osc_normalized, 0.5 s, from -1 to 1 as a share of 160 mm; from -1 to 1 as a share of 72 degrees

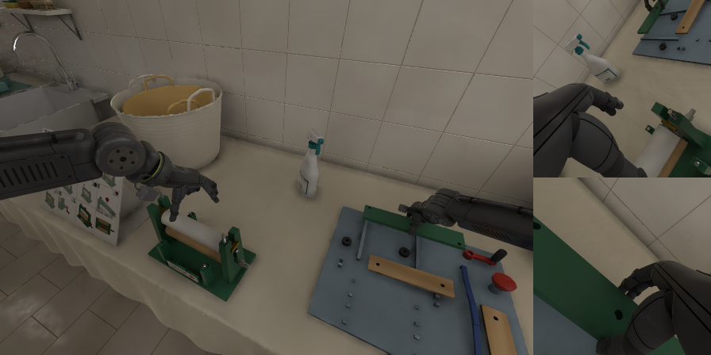R 582 -491 81, 0 -1 -100, 87 -50 0, 52, tips 13 8 105, 20 72 105, 6 72 105, -8 33 50, -18 33 45. L 514 123 280, -4 3 -100, -59 80 5, 81, tips 13 11 103, 20 -89 104, 6 -90 105, -9 -34 56, -18 -33 50. Base. Camera 141 -8 661, 77 -6 -63, -7 -100 0

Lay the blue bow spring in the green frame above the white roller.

[-0.240, 0.486, 0.401, -0.002, -0.001, 0.184, 0.07, 0.000, 0.000, 0.000, 0.000, 0.000, 0.000, 0.000, 0.000, 0.000, 0.001, 0.005, -0.010, -0.002, 0.007, -0.004, 0.192, -0.169, -0.001, 0.001, -0.003, -0.005, -1.00, 0.000, 0.000, 0.000, 0.000, 0.000, 0.000, 0.000, 0.000, 0.000, 0.000, 0.000, 0.000, 0.000, 0.000, 0.000, 0.000, 0.000, 0.000]
